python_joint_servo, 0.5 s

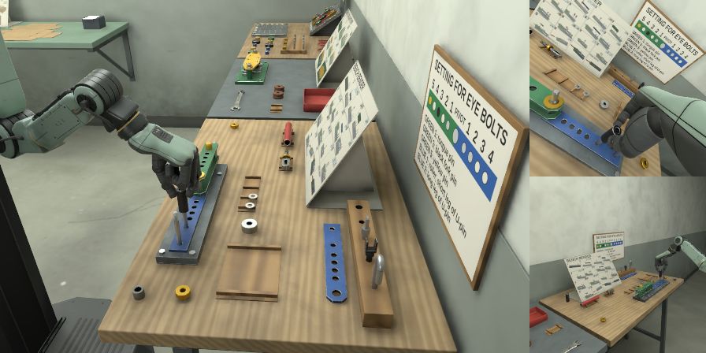R joints 22 -1 123 14 -86 -20, 524 -104 128, 2 1 -100, 100 2 2, 7, tips 19 38 149, 21 74 150, 8 54 76, -13 51 68. Torso joints 760. Base. Camera 793 -877 626, -9 86 -50, 99 10 -1
arm.servo_j([0.383, -0.017, 2.143, 0.251, -1.502, -0.341])
arm.gripper.move(0.007)
arm.move_thumb(0.019, 0.038, 0.149)
arm.move_index(0.021, 0.074, 0.150)
arm.move_middle(0.008, 0.054, 0.076)
arm.move_ring(-0.013, 0.051, 0.068)
torso.move(0.760)
base.move(0.000, 0.000, 0.000)

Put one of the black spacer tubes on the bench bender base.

arm.servo_j([0.384, -0.062, 2.049, 0.256, -1.364, -0.378])
arm.gripper.move(0.000)
arm.move_thumb(0.020, 0.046, 0.147)
arm.move_index(0.022, 0.066, 0.147)
